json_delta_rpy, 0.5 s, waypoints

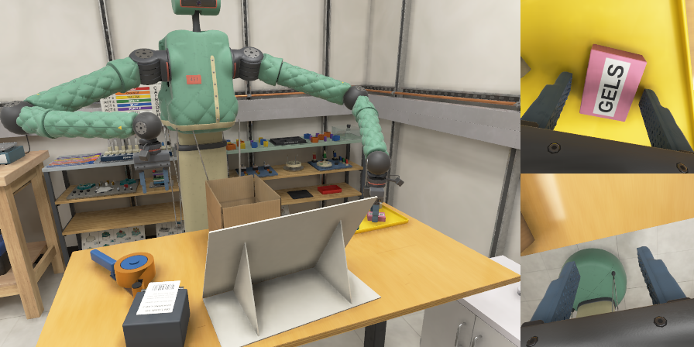R 621 -259 202, 0 0 -100, 0 -100 0, 60. L 743 526 21, 0 0 -100, 85 -52 0, 69. Base. Camera 1733 -239 570, -91 29 -30, 31 95 -3

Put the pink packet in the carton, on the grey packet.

{"right": {"position": {"x": 0.5, "y": 0.2, "z": -0.3}}, "left": {"position": {"x": 0.2, "y": -0.1, "z": -0.5}, "rotation": {"roll": 0.3, "pitch": -0.1, "yaw": 0.0}, "grip": 0.23}}
